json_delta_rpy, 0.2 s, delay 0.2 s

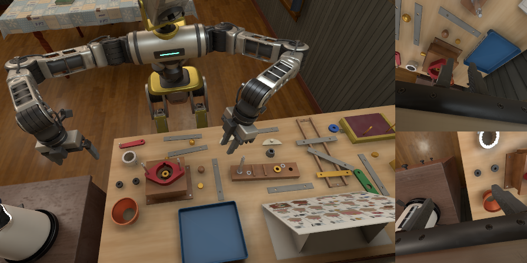R 451 -346 223, 0 0 -100, 0 100 0, 110. L 503 144 242, 13 -31 -94, 96 28 4, 28. Base. Camera 838 21 827, -57 5 -82, 15 99 -4

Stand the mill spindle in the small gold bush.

{"left": {"position": {"x": 0.6, "y": 14.6, "z": -19.9}, "rotation": {"roll": -1.3, "pitch": -0.1, "yaw": 1.2}}}
